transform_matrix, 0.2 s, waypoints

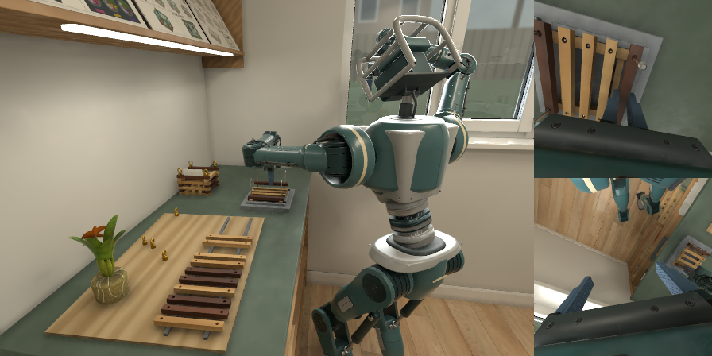R 302 -183 457, 0 0 -100, 0 100 0, 110. L 566 172 68, 0 1 -100, 79 -61 -1, 15. Base. Camera -574 776 550, 84 -43 -34, -46 -89 -2
right matrix: -1.000 0.000 0.000 0.302 0.000 1.000 0.000 -0.183 0.000 0.000 -1.000 0.457; gripper: 0.110
left matrix: 0.615 0.789 -0.002 0.566 0.789 -0.615 0.006 0.172 0.004 -0.005 -1.000 0.068; gripper: 0.015
base: 0.000 0.000 0.000

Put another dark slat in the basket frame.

left matrix: 0.615 0.789 -0.002 0.565 0.789 -0.615 0.006 0.173 0.004 -0.005 -1.000 0.051; gripper: 0.030
